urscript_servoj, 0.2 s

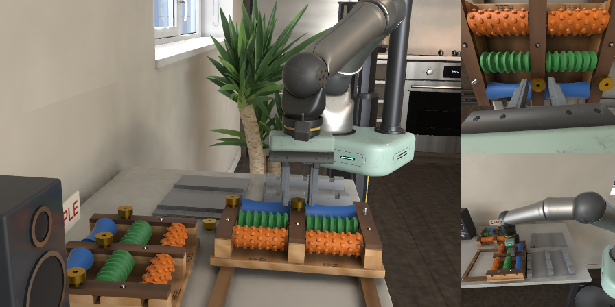R joints -48 58 -49 73 44 68 143, 630 242 92, 0 0 -100, 57 -82 0, 36. Torso joints 478. Base. Camera 1411 676 409, -77 -58 -26, -61 80 2
servoj([-0.8415, 1.0201, -0.8533, 1.2678, 0.7679, 1.1832, 2.4883])
rq_move(172)
set_torso([0.478])
set_base([0.000, 0.000, 0.0000])

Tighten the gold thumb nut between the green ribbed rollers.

rq_move(161)
set_base([0.000, 0.000, 0.0003])
